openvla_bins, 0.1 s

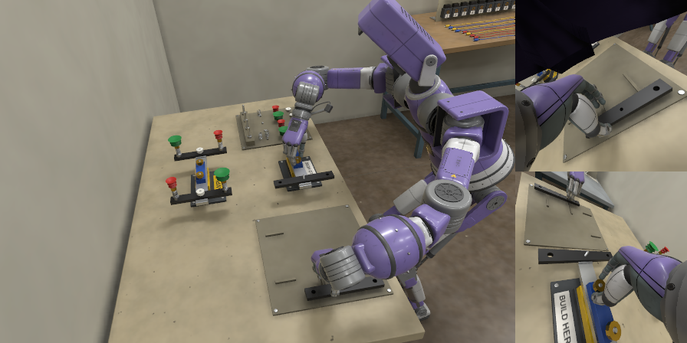R 138 -45 1253, 9 79 60, -55 55 -64, 18, tips 15 24 124, 15 70 125, 6 43 74, -10 40 66. L 182 278 905, 9 79 60, 14 59 -80, 42, tips 15 -18 124, 24 -75 125, 7 -76 125, -10 -40 66. Base. Camera 825, -9 -79 -60

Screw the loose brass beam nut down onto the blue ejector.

128 128 128 128 128 128 39 128 132 128 128 125 128 128 128 128 128 128 128 128 128 128 128 128 128 112 128 128 128 128 128 128 128 128 128 128 128 128 128 128 128
